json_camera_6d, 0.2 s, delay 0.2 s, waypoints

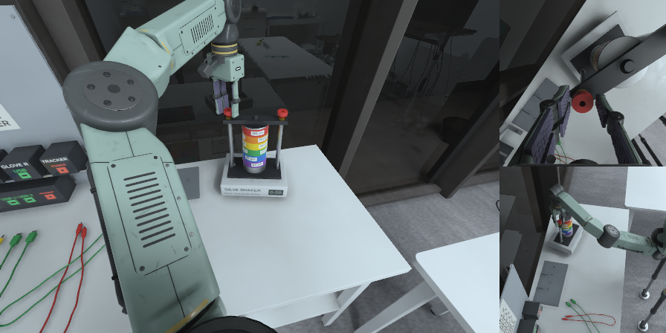R -62 -171 638, 0 75 67, 78 42 -46, 37. Base. Head -12 42. Camera 1354, 0 -74 -67
{"arm": {"position": [-0.062, -0.171, 0.638], "rotation": [0.622, -0.521, 0.585, 0.783, 0.416, -0.462], "gripper": 0.037}, "base": [0.000, 0.000, 0.000], "head": [-0.210, 0.732]}

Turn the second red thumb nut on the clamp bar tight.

{"arm": {"position": [-0.063, -0.172, 0.638], "rotation": [0.626, -0.519, 0.583, 0.780, 0.419, -0.465], "gripper": 0.020}, "base": [0.000, 0.000, 0.000], "head": [-0.204, 0.731]}
